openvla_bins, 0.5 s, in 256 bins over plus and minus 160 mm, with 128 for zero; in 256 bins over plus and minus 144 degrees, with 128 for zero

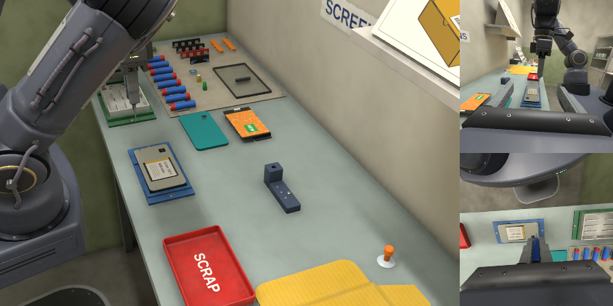R -194 -116 1007, -1 82 58, -39 -54 75, 12. L -242 -219 1134, 37 54 -76, -93 21 -31, 94. Base. Camera 640, 1 -82 -58

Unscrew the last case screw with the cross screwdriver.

129 140 137 128 157 149 1 128 128 128 128 128 128 217 128 128 128
